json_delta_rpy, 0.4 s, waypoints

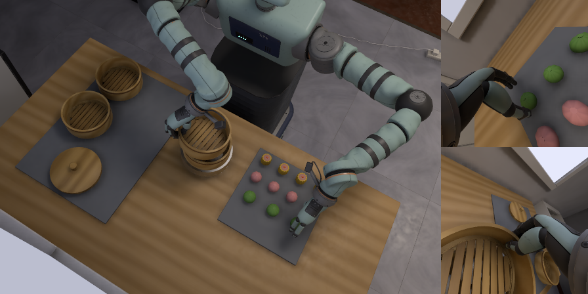R 592 -11 960, 0 -1 -100, 71 -71 0, 0, tips 14 33 104, 18 44 104, 5 43 105. L 599 402 857, 0 0 -100, -100 10 0, 58, tips 12 -4 105, 18 -74 106, 3 -75 105. Base. Camera 1006 290 1916, -41 -17 -89, -50 86 7

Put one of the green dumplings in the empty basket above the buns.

{"right": {"position": {"x": -6.8, "y": 12.9, "z": -4.0}, "rotation": {"roll": 0.3, "pitch": 0.2, "yaw": 0.0}, "thumb": {"thumb_x": 5.9, "thumb_y": 37.3, "thumb_z": -25.1}, "index": {"index_x": -2.7, "index_y": -23.5, "index_z": -14.9}, "middle": {"middle_x": -0.6, "middle_y": -13.1, "middle_z": -7.8}}, "left": {"position": {"x": -0.1, "y": -0.4, "z": 0.3}, "index": {"index_x": 0.0, "index_y": -0.2, "index_z": 0.0}, "middle": {"middle_x": 0.0, "middle_y": -0.2, "middle_z": 0.0}}, "base": {"forward": 0.2, "left": -0.1, "turn_left": 0.0}}
